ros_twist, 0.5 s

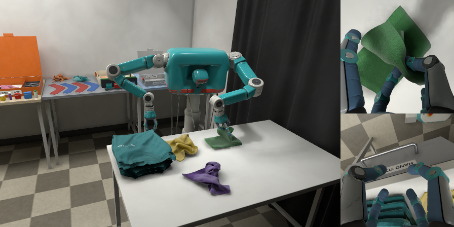R 218 -345 848, 21 5 -98, 74 64 19, 50, tips 0 -32 123, 32 0 123, 0 32 123, -31 0 123. L 380 116 897, -8 35 -93, -17 92 36, 2, tips 0 21 122, 75 0 122, 0 5 117, -76 0 122. Base. Camera 1773 -472 1615, -91 15 -39, 15 99 3

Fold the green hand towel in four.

right_twist: {linear: {x: 0.000, y: 0.000, z: 0.000}, angular: {x: 0.00, y: 0.00, z: 0.00}}
right_gripper: {position: 0.050}
right_thumb: {thumb_x: 0.000, thumb_y: 0.000, thumb_z: 0.000}
right_index: {index_x: 0.000, index_y: 0.000, index_z: 0.000}
right_middle: {middle_x: 0.000, middle_y: 0.000, middle_z: 0.000}
right_ring: {ring_x: 0.000, ring_y: 0.000, ring_z: 0.000}
left_twist: {linear: {x: 0.007, y: -0.035, z: -0.044}, angular: {x: 0.09, y: 0.01, z: 0.00}}
left_gripper: {position: 0.000}
left_thumb: {thumb_x: 0.000, thumb_y: 0.000, thumb_z: 0.000}
left_index: {index_x: 0.000, index_y: 0.000, index_z: 0.000}
left_middle: {middle_x: 0.000, middle_y: 0.000, middle_z: 0.000}
left_ring: {ring_x: 0.000, ring_y: 0.000, ring_z: 0.000}
cmd_vel: {linear: {x: 0.000, y: 0.000}, angular: {z: 0.000}}
